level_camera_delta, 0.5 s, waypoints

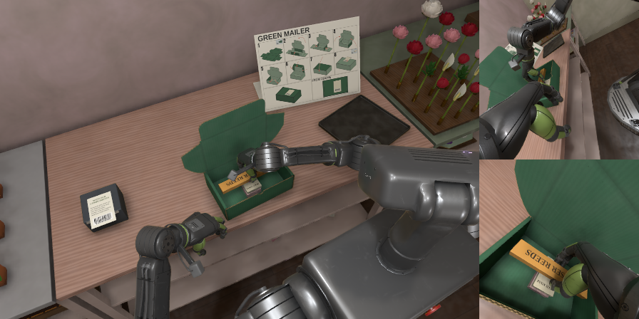R -23 914 623, 2 100 0, -47 1 88, 29, tips 15 25 124, 24 69 125, 7 69 125, -10 43 56, -22 42 51. L -125 847 360, 6 100 4, -67 7 -74, 50, tips 15 -14 124, 24 -79 125, 7 -79 125, -10 -41 66, -21 -39 59. Base. Camera 1806, -5 80 60, 100 6 0

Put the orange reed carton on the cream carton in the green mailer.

R501525500501500500485t501509498i499495499m500495499r500500500l501499500 L500500500500500500499t500500500i499500500m500500500r500500500l500500500
